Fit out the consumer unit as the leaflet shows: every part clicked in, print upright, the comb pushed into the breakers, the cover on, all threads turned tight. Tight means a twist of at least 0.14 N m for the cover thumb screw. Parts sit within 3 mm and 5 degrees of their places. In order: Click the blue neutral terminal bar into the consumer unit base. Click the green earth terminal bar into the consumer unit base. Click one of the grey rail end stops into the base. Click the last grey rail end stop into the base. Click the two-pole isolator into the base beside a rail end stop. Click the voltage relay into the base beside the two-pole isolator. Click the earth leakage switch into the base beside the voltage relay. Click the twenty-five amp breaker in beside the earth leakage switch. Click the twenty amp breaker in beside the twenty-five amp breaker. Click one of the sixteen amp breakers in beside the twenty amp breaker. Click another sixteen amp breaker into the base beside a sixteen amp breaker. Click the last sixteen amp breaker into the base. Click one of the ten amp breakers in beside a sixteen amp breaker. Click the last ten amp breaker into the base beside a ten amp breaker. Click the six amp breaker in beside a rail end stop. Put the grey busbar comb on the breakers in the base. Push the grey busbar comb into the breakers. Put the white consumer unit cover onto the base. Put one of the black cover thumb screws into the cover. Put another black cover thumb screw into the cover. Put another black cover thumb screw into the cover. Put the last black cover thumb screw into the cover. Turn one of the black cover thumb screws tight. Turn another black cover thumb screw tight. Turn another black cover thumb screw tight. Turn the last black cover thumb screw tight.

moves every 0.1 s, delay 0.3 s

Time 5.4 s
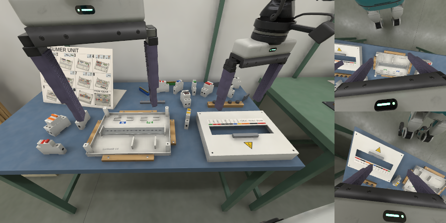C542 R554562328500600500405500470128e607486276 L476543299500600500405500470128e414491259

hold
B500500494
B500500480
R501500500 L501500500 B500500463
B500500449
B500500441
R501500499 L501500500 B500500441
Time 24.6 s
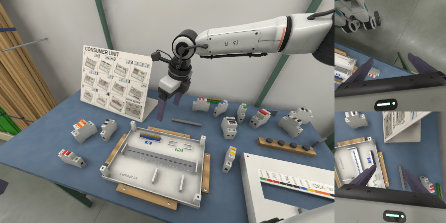C542 R501591352483598512558500581106e581512311 L394579270500600500405500470128e367528201

R547501535502523500500
R546500535502523500500
R546500534502523500500
R546501534503523500500
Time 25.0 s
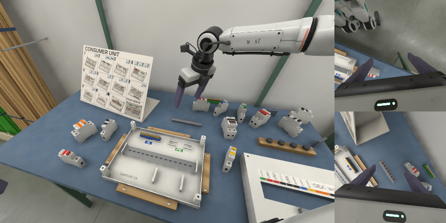C542 R524590369487597521586501551106e590513308 L394579270500600500405500470128e367528201

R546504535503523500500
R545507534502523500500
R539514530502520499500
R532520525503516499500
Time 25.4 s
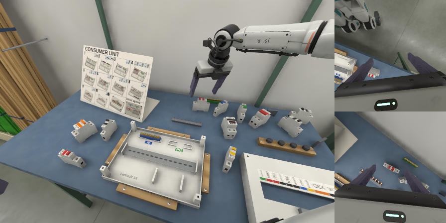C542 R545591385495596527599500517106e594515307 L394579270500600500405500470128e367528201

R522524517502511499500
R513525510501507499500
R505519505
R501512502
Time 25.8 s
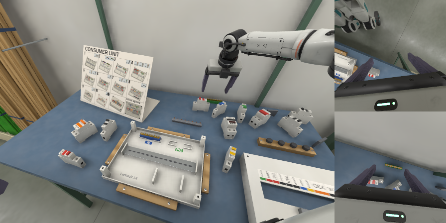C542 R563597398504595530599500486106e591521310 L394579270500600500405500470128e367528201

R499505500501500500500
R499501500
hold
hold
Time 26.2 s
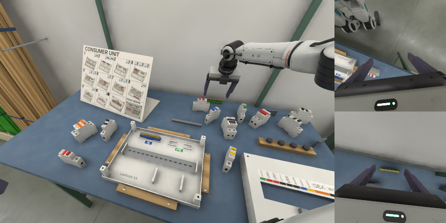C542 R567605401506595530598500480106e588525312 L394579270500600500405500470128e367528201

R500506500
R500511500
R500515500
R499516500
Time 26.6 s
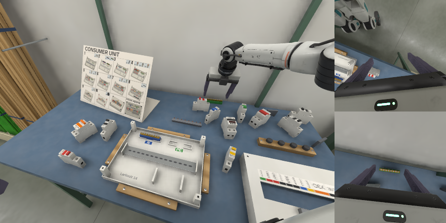C542 R566606401506595531598500480106e589525312 L394579270500600500405500470128e367528201

R500513500
R500508500500500500460
R501504500500500500460
R500501500500500500460
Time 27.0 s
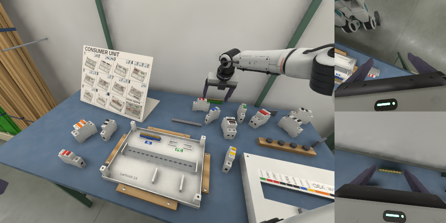C542 R566612401506595530598500480106e588528313 L394579270500600500405500470128e367528201

R500500500500500500460
R500500500500500500490
R500499500500500500490
R500499500500500500490
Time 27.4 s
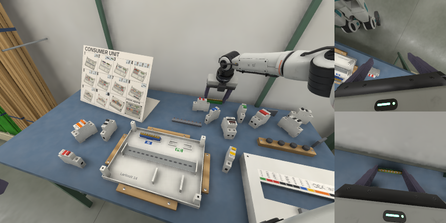C542 R566614401506595530598500480089e588529313 L394579270500600500405500470128e367528201

R500494500
R499487499
R498475497
R495466492
R487459482500501501500
R479459472501501500500
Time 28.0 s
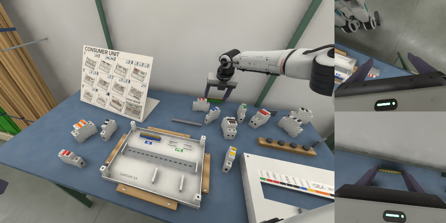C542 R566611401506595530598500480089e588528313 L394579270500600500405500470128e367528201

R472468462502501500500
R467479454502502500500
R464490450502502500500
R462497448502501501500
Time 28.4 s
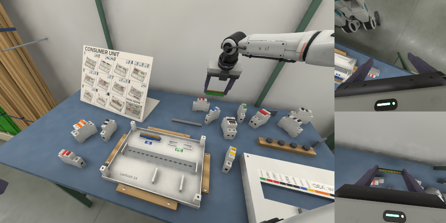C542 R561594393506595532598501479089e594518308 L394579270500600500405500470128e367528201

R462501447502501501500
R462501448501502500500e491487500
R462502448501502500500e483484503
R462504448502502500500
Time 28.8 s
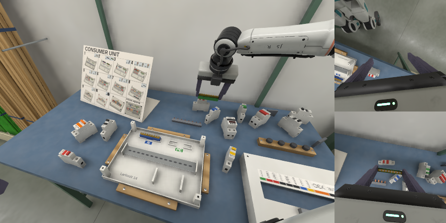C542 R545588372507593537597502477089e600512303 L394579270500600500405500470128e367528201

R463510449502501500500
R465518452502501500500
R471527461
R478532471501501501500e466506514
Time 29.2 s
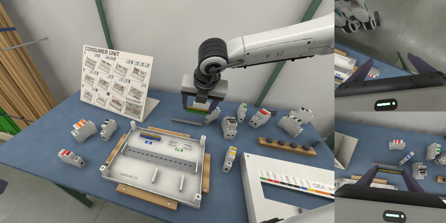C542 R528588349508591541597503474089e593506304 L394579270500600500405500470128e367528202

R487533482e474508511
R494529491e483512509
R497520496
R499512499
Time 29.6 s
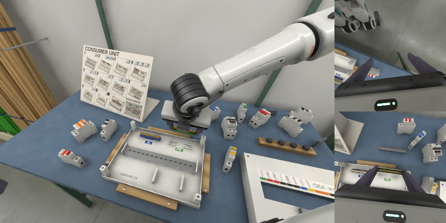C542 R516597333509590543596504473089e577506310 L394579270500600500405500470128e367528202

R500506500
hold
hold
R500499500
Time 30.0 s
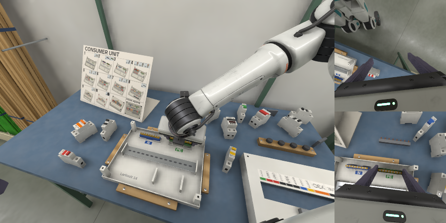C542 R514608329508590543596505473089e572510313 L394579270500600500405500470128e367528201

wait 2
R500502501502500499500
R499505501503500498500
R500504499
R502502498
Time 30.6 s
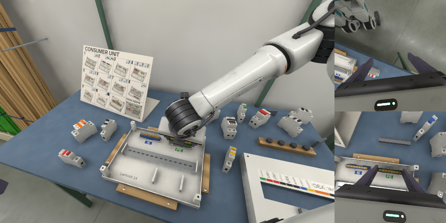C542 R514609329508590543596505473089e572511313 L394579270500600500405500470128e367528201

R502502498496499501500
R501503500492499501500
R500504501490500500500
R499505501491500499500
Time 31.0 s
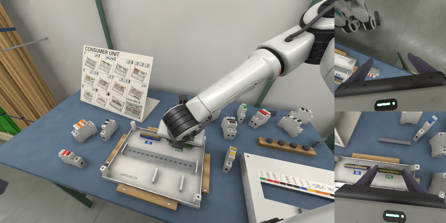C542 R514610329509589546596504473089e570511314 L394579270500600500405500470128e367528201

R499506501
R499509501499500500500
R500512501
R500514501
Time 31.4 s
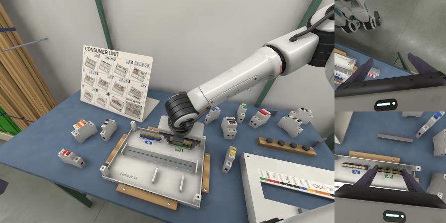C542 R514612329509594533596500473089e573513314 L394579270500600500405500470128e367528201

R500514501
R500513501 L500501502
R500509500
R500504500
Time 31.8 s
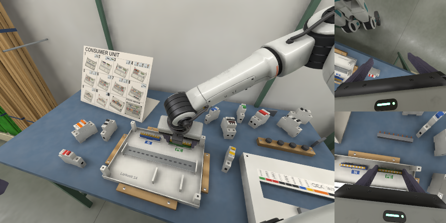C542 R514613330510594533596500473089e573514315 L394579270500600500405500470128e367528202

R500500501
R499497501e499495498
hold
R499496500500500500500
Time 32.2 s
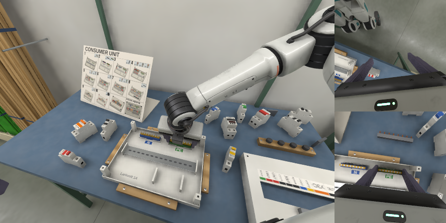C542 R514613329510594533596500473089e573513314 L394579270500600500405500470128e367528202

hold
hold
R500500500
R500501500500500501511
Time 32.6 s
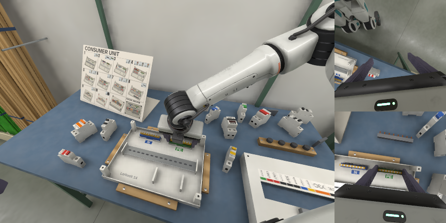C542 R514612329510594533596499473089e572512313 L394579270500600500405500470128e367528201

hold
hold
R500500499
R500500499
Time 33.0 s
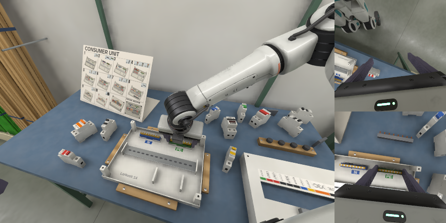C542 R514612329509594533596500473089e573512314 L394579270500600500405500470128e367528202

R500493499
R501482500
R506470500499499500500
R514463500499498500464
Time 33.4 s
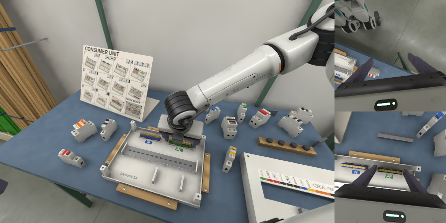C542 R514612329509594533596500473100e573512313 L394579270500600500405500470128e367528201

R528468500498496500500
R542478500497495500500e553497477
R553489500496494500500
R559497500496493500500e569530465
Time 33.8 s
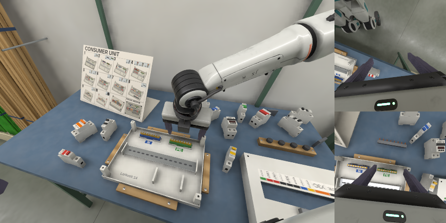C542 R518598330508594532597500476100e580507310 L394579270500600500405500470128e367528202

R562500500496492500500e566541458
R563501500495492500500e556546453
R563501500495492499500
R564501500496492499500
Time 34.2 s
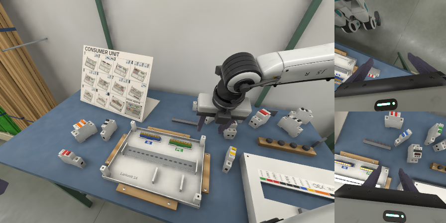C542 R539593330504596528599500485064e608513297 L394579270500600500405500470128e367528201

R564500500496493499500
R564501500495493498500
R564501501495492498500
R564500501496492498500e505523473
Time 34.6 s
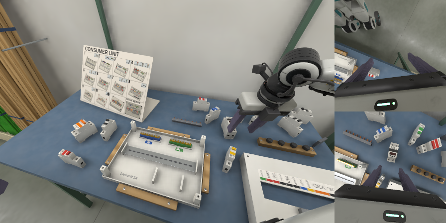C542 R570594329499598521600501499064e630533274 L394579270500600500405500470128e367528201

R564500501496493498500e502519481
R564500500495493498500
R564500500495492498500
R564500501496492498500
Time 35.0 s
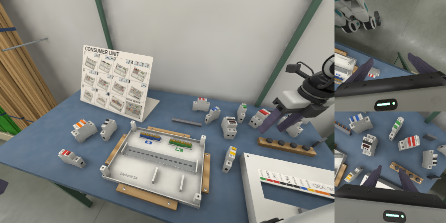C542 R598594329497599514599501512064e634546257 L394579270500600500405500470128e367528201

R564500501496492497500e500497503
R563500501496493497500e499497509
R557503501496493497500
R549508500496494497500
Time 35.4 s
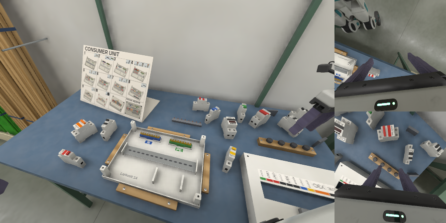C542 R622594329496600508597502523064e635548253 L394579270500600500405500470128e367528201

R536513501498496497500
R524518501499498497500
R513516501499499498500
R505510501
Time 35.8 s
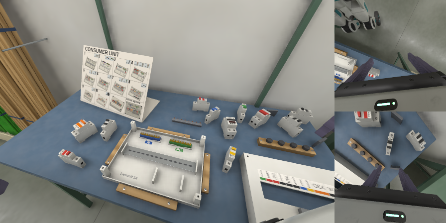C542 R647596329498600501594502533064e635546256 L394579270500600500405500470128e367528201

R501505501
hold
hold
hold
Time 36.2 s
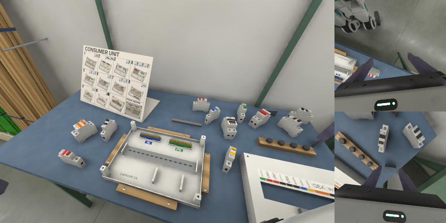C542 R653603329499600500594501535064e635545257 L394579270500600500405500470128e367528201

R501505500500499499500
R501511500
R500516500
R500517500
R500513499
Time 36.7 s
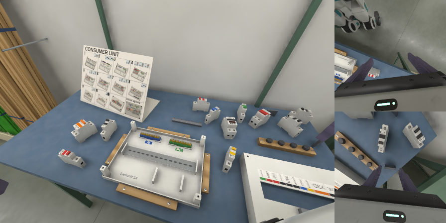C542 R654604329500600500593500536064e635545257 L394579270500600500405500470128e367528201

R500508500501500500460
R500504501501500500460
R500501500500500500460
hold
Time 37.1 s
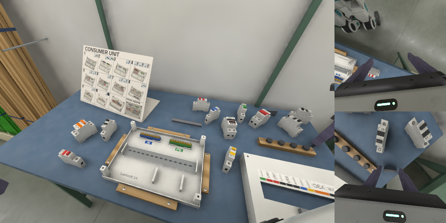C542 R654611329501600499593500536064e635545256 L394579270500600500405500470128e367528201

R500499500500500500460
R500500500500500500490
R500499500500500500490
R500494500500500500490e499505500
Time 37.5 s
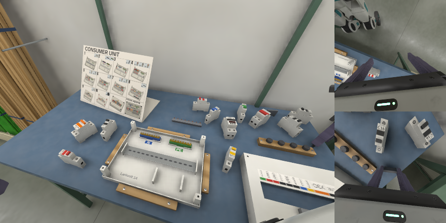C542 R654612329501600500593499536047e635545256 L394579270500600500405500470128e367528201

R499487500e499505500
R495476499500499500500
R489466498499498500500
R476461496499495501500
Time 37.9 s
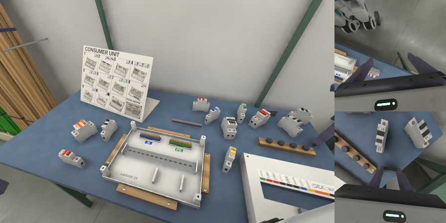C542 R654610329500600501593499536047e635547256 L394579270500600500405500470128e367528201

R462463494499492501500
R450472492499490501500
R443483490499489501500
R439493490499488502500e501495498
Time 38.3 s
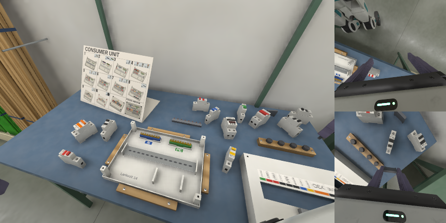C542 R648597328500600500592500540047e635546256 L394579270500600500405500470128e367528201

R437498490498487502500
R436500490498487502500
R436501490499488502500
R437501490499488503500
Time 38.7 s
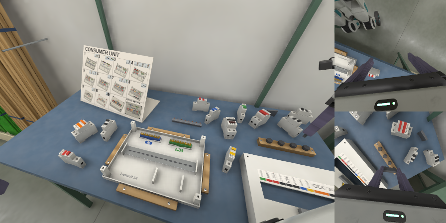C542 R624588324500600500584500555047e635545254 L394579270500600500405500470128e367528201

R437501489499487503500
R436501490499487502500
R436501490498488502500
R436500489498488502500
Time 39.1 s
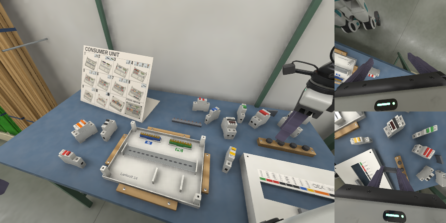C542 R593588319499600499570502572047e634541259 L394579270500600500405500470128e367528202

R436501489499487502500
R436501490499487502500e472474543
R436501490498488502500
R437505489498488502500
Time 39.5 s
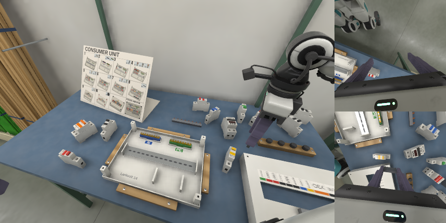C542 R565588315499600497555503584047e629533274 L394579270500600500405500470128e367528201

R439512488499488502500
R449520489499490502500
R461527490499492502500e467500525
R476530492499495502500e480503515
